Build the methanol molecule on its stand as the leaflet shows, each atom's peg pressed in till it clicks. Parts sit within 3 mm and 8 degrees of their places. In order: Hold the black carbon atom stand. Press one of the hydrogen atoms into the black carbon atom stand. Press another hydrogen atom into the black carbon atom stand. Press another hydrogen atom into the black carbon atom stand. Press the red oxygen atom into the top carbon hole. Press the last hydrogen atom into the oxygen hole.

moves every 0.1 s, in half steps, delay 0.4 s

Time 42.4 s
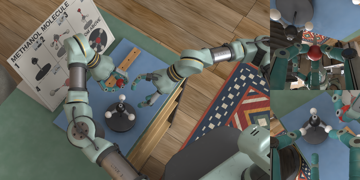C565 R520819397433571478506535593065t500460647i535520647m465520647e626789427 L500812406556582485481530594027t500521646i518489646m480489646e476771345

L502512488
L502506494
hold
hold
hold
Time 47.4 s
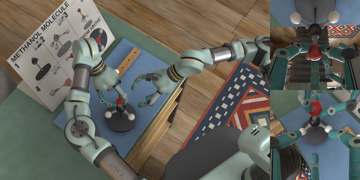C565 R520819397433571478506535593062t500461647i533519647m466520647e626789427 L501815392547579462522531592027t500521646i519490646m480489645e475769343

R484476500524456512500i502501501 L466500560504436498500t500511500i508495500m492495501
R483474499524454512500 L471524564504424498500
R482474500524454512500 L478548565503416497500i504497500
R482474500523454513500 L482558563501412498500
R482474500523456513500 L485564563501410496500
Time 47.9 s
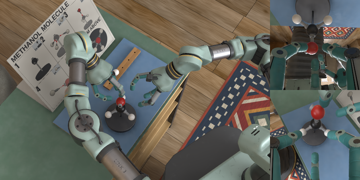C565 R519816397434570473491528596060t500462646i533519646m467519646e625787428 L496810398552580469510530595039t500528646i524487646m475486645e477764346

R480476499523456513500 L489564564501410496500
R477476499523456513500 L489566564501410496500e494598464
R477478499523456513500 L492566563501408496500
R476480498523456513500 L495570566502408494500
R474486494523458513500 L498570566502412494500
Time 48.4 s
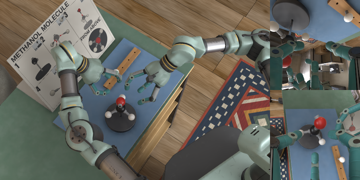C565 R515811397437569464460510591061t500462646i533519647m467519646e621781429 L492819412561579503458530586051t500534646i529483646m471483646e476775343

R472498490517468511500 L504564558503432497500
R473512486512478507500 L510554544503454497500
R482516488 L511536527
hold
hold
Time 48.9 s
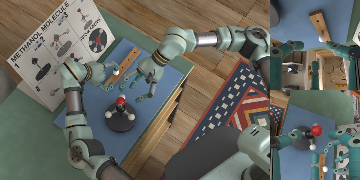C565 R510807397443570457434492575061t500462646i533519647m467519646e614777428 L490833427551577538417532546051t500534646i529483646m471483646e476795336

R500502497
hold
hold
R492512491t500505500i495497500m504498500 L509516505t500496500i496502500m503502500
R483524483 L515528513499500502500
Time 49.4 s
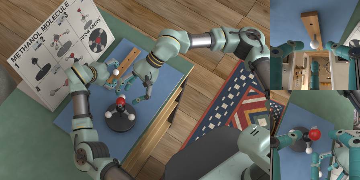C565 R507809395444571456429488570061t500462646i533519647m467519646e609777427 L491839432545576546412532533051t500534646i529483646m471483646e479802336

R477534478t500505500i495497500m504498500 L522538518t500496500i496502500m503502500
R477534478t500505500i495497500m504498500 L522536518t500496500i496502500m504502500
R481526482t500505500i495497500m503498500 L517528514t500496500i496502500m503502500
R487518487t500505500i495497500m503498500 L514520509t500496500i496502500m503502500
Rt500505500i495497499m503498500 Lt500496500i496503500m503502500
Rt500505500i495497499m503498500 Lt500496500i496503500m503502500
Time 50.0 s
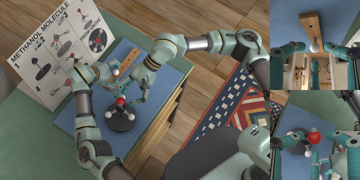C565 R504812393444571456429488570051t500467646i529516647m471517646e607779426 L493843434545577545411532533043t500530646i526485646m474485646e482802338

Rt500505500i495497500m503498500 Lt500496500i496503500m503502500
Rt500505500m503498500 Lt500496500i496502500m504502500
Rt500499500i496498500m503498500 Lt500496500i496502500
Rt500499500i498499500m503498501 Lt500496500i496502500m504502500
Ri500500499m503498501 Lt500496500i496502500m504502500
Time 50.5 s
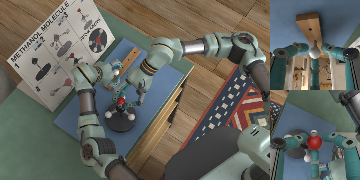C565 R502815391444571456429488570036t500475646i521512646m475514646e604781425 L495846435545577545411532533031t500523646i520489646m479488646e484803340

Rm504498500 Lt500496500i496502500m504502500
Rm505497500 Lt500499500i497502499m502502499
Rt500505498i494497498m506497497 Lt500494497i491506495m509505495
Rt500507498i491495497m508495496 L501488498t500490494i485509491m515509491
Rt500508497i490494496m509495495 L501468498t500488493i484509490m516509491
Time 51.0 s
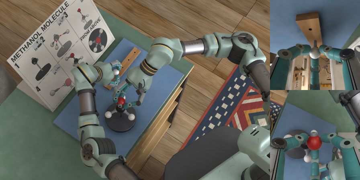C565 R502815391444571456429488570031t500475647i519511647m479512647e604781425 L495846435545577545411532533021t500518646i515491647m483490647e484803340

Rt500508497i489494496m510494495 L494442482509510505500t500489494
Rt500509496i489494495m511493494 L478424451521528515500t500489495i485508491m515508492
Rt500508497 L462420414538552526500e426502414
Rm511493495 L449426383550572536500e415504389
L445436365560584544500
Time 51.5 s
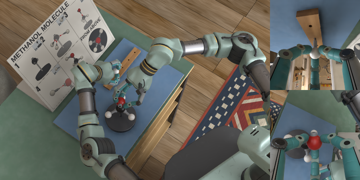C565 R502815391444571456429488570028t500477646i518510646m481511646e604781425 L495843436545577545411532533018t500517645i514492646m484491646e484803340

L447444356564590548500
L462448350566590549500
L482446348566590552500
L509444347567590555500
L536442349566588559500
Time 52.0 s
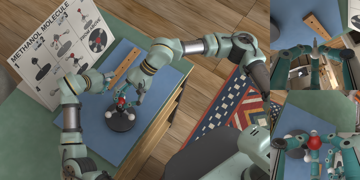C565 R502815391444571456429488570028t500477646i518510646m481511646e604781425 L486828417548573549429499571018t500517645i514492646m484491646e470803323

L560442355567586560500
L579444366567586560500e481480384
L580456400558574553500
L566474451542554537500
Rt500509496i488493494m511492494 L546490491523534522500
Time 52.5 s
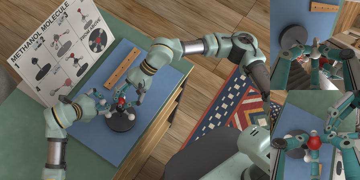C565 R502815391444571456429488570028t500477646i517510646m481511646e604781425 L485817388552569551490445583018t500517645i514492646m484491646e457800294

Rt500510496i486492493m513491493
Rt500509496i488493494m511492494 L512502507
Rt500509497
hold
Rt500510496i486493494m513491494
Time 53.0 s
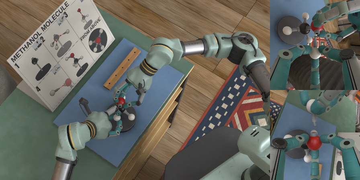C565 R502815391444571456429488570027t500477646i517510646m481511646e604781425 L498810373553567552539427556018t500517645i514492646m484491646e455798279

Rt500511495i485492492m515490492
Rt500512495i484491492
L503500500
hold
L502500501
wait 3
L502502501500502500500
L502502504i486509492
L502504507498502499500
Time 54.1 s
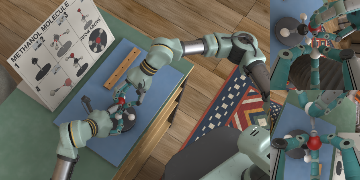C565 R502815391444571456429488570027t500477646i517510646m481511646e604781425 L498810374553567551541427554018t500517645i514492646m484491646e455798280

L504504508
L504504508
L504504508
L502504510
L504504508
hold
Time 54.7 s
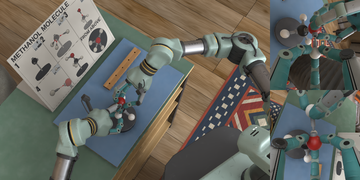C565 R502815391444571456429488570027t500477646i517510646m481511646e604781425 L498810375554567550541427554018t500517645i514492646m484491646e455798282

L503502503
hold
hold
Rt499517492i478488487m520487488 L502502504t500485492i480512487m521511487
R501502496t499518492i477488486m522486487 L504504508t500483491i479512486m522512486
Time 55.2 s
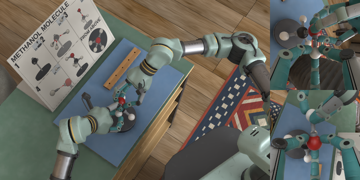C565 R502815391444571456429488570027t500477646i517510646m481511646e604781425 L499811377554567550541427554018t500517646i514492646m484491646e455798284

R501502493t499518491 L503506513
R502502491i477487486 L504506514
R502502488 L503506515
R500502487 L503508518
R499502486 L503508521
R500502484 L503508518
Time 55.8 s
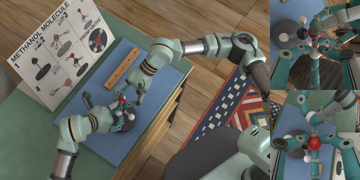C565 R502815391444571456430488570026t500478646i516510645m481511646e604781425 L499811378554567550541427554017t500516645i513492645m484491645e456799285

Rt499516493m522484487
R500504487
R501504493 L502506507
R501504496t499514494 L503504500
R502504501 L501502496
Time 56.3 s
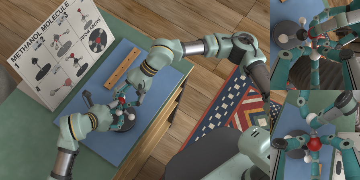C565 R502815391444571457430487570026t500480645i515511645m480513646e604781425 L499811379555568549541427555017t500514644i512491645m482489645e456799286

R503504503t499515493i480486486m524483486 L501502493
R503504503t499515493m526483485
Rt499516492m525484485 L501500496i479513486m523513487
hold
hold
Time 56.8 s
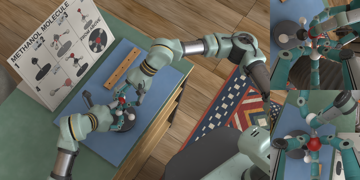C565 R501815391444571456430488570026t500479645i515511645m479512646e604780425 L499811379555568550541427554017t500515645i512491645m483490645e456799286

R504502501t499509496i489494494m513492494 L501498496t500491496i489507494m511507495
R507498504t500501500i499500500m501500500 L498496493t500500499i499500500m501500500
R515488510t500499500i501501500m499501500 L490486487t500501500i501499500m499499500
R524474517t500497500i502501500m498501500 L482474478t500502499i502499499m498499499
R541452526t500496499i502501499m497501499 L472454464t500503499i503498499m497498499
R551436529t500492500i509505500m493504500 L468440453t500509500i509495500m492496500
R564420529t500484501i516509501m486508500 L466424444t500517501i516491501m485491501
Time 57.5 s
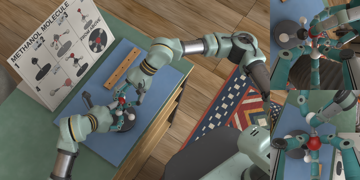C565 R502815391445571456429488570029t500477646i517511646m479512647e604780425 L499811378554567550541427554020t500517646i514491646m482490646e456799285

R571412527t500477501i522512501m481511500 L467412437t500524501i522488501m479488501
R575404522t500473501i525513501m477513500 L471406432t500527501i525487501m476486501
R574404520t500473500i526514500m476514500 L473406432t500528501i526486501m475486501
R563418515t500476500i526514500m476514500 L479420441t500527500i525486500m475486500
R548438511t500474499i524514499m477513499 L484440453t500527500i525486500m476486500
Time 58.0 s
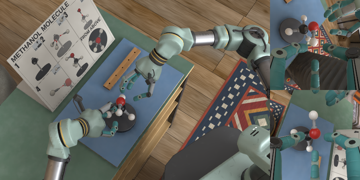C565 R510804397444571456430488570053t500464646i528517646m470518647e611775428 L492800370554567550541427554045t500530646i525485646m472484646e453792278

R529464506t500484499 L492464472t500518500i519489499m483490499
R516484503 L496484486
Rt500498500 Lt500506499
Rt500499500 Lt500504500
Lt500502500
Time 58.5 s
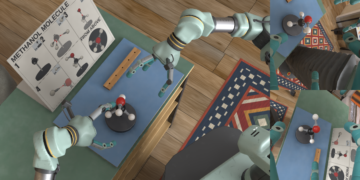C565 R523787400444571456430488570138t500422647i566538647m434538647e623765430 L487784358554567550541427554133t500574647i564463647m434462648e451782269

hold
hold
hold
hold
hold
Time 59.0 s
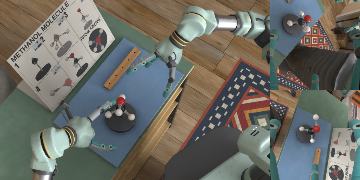C565 R524786401444571456429488570142t500418646i571541646m429541646e624764431 L487783358554567550541427554142t500583647i571459646m429459647e450780268

hold
hold
hold
hold
hold
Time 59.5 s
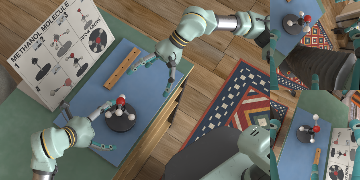C565 R524786401444571456429488570142t500418646i571541646m429541646e624764431 L487783358554567550541427554142t500582647i571459646m429459647e450780268

hold
hold
hold
hold
hold
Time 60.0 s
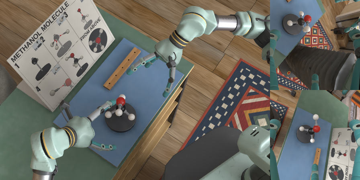C565 R524786401444571456429488570142t500418646i571541646m429541646e624764431 L487783358554567550541427554142t500582647i571459646m429459647e450780268

done
